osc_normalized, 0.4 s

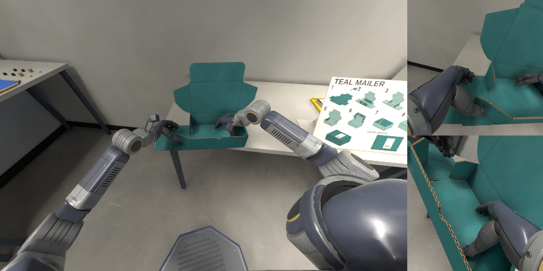R 528 -238 795, 3 0 -100, 92 38 3, 96, tips 16 -11 123, 21 106 124, 4 107 125, -13 106 122, -28 105 102. L 556 -14 833, 4 -74 -67, -100 -6 0, 75, tips 15 -1 124, 21 -90 126, 5 -91 125, -13 -91 121, -28 -93 108. Base. Camera 107 -19 1295, 65 -17 -74, -25 -97 0

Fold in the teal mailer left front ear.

[0.000, 0.000, 0.000, 0.000, 0.000, 0.000, -0.82, -0.006, -0.006, -0.006, 0.000, 0.000, 0.000, 0.002, -0.009, 0.000, 0.000, 0.000, 0.000, 0.000, 0.000, 0.000, 0.098, -0.264, -0.001, -0.001, -0.004, -0.200, -0.50, 0.002, -0.006, 0.002, 0.000, 0.000, 0.000, 0.000, 0.000, 0.000, 0.000, 0.000, 0.000, 0.000, 0.000, 0.000, 0.000, 0.000, 0.000]
